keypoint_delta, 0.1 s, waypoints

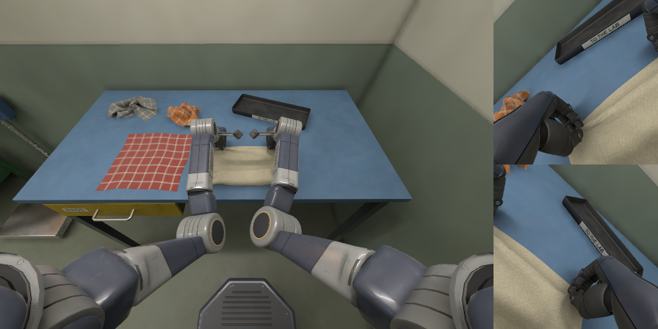R 102 591 551, -1 100 2, -8 -2 100, 0, tips 15 47 121, 21 55 125, 4 52 123, -13 51 122, -28 52 109. L -105 590 551, 0 100 2, -9 2 -100, 0, tips 15 -44 122, 21 -56 125, 4 -53 124, -12 -52 122, -28 -54 110. Base. Head 0 52. Camera 1465, 0 79 61, 100 0 0

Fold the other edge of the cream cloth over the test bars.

R501496499500500499500500499t502511495i499490496m500499499r500500500l500500500 L500496499499501494501501503t502487495i499511496m500501500r500500500l500500500 B500500501 E498501
